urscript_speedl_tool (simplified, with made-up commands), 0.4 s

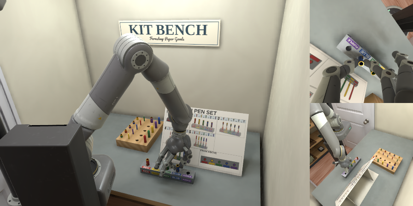R 57 803 904, -7 100 -2, -94 -7 -34, 10, tips 0 -19 175, 30 95 176, 0 15 177, -30 95 177. Base. Camera 875, -3 45 89, 100 6 0

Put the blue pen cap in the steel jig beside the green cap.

speedl(in_tool([0.000, 0.001, -0.014, 0.00, 0.00, 0.00]), a=5)
rq_move(226)
set_thumb([0.000, -0.026, 0.006])
set_index([0.000, 0.000, 0.000])
set_middle([0.000, 0.034, 0.010])
set_ring([0.000, 0.000, 0.000])
set_base([0.000, 0.000, 0.000])
